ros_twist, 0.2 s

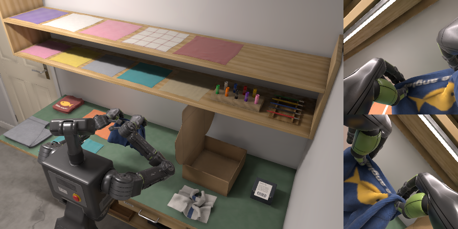R 511 -5 317, 52 -1 -85, 82 29 50, 1, tips 16 41 124, 21 58 126, 4 58 126, -12 51 122, -28 53 109. L 510 126 322, 53 -3 -85, -82 -27 -51, 4, tips 18 -40 123, 21 -59 125, 4 -59 125, -13 -54 121, -28 -55 109. Base. Camera -623 -812 1384, 72 38 -58, 46 -89 0

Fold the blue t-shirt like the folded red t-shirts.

right_twist: {linear: {x: 0.130, y: 0.011, z: -0.008}, angular: {x: -0.13, y: 0.00, z: 0.18}}
right_gripper: {position: 0.000}
right_thumb: {thumb_x: 0.000, thumb_y: 0.000, thumb_z: 0.000}
right_index: {index_x: 0.000, index_y: 0.000, index_z: 0.000}
right_middle: {middle_x: 0.000, middle_y: 0.000, middle_z: 0.000}
right_ring: {ring_x: 0.000, ring_y: 0.000, ring_z: 0.000}
right_little: {little_x: 0.000, little_y: 0.000, little_z: 0.000}
left_twist: {linear: {x: 0.128, y: 0.004, z: -0.006}, angular: {x: 0.05, y: 0.02, z: -0.09}}
left_gripper: {position: 0.000}
left_thumb: {thumb_x: 0.000, thumb_y: 0.000, thumb_z: 0.000}
left_index: {index_x: 0.000, index_y: 0.000, index_z: 0.000}
left_middle: {middle_x: 0.000, middle_y: 0.000, middle_z: 0.000}
left_ring: {ring_x: 0.000, ring_y: 0.000, ring_z: 0.000}
left_little: {little_x: 0.000, little_y: 0.000, little_z: 0.000}
cmd_vel: {linear: {x: 0.000, y: 0.000}, angular: {z: 0.00}}
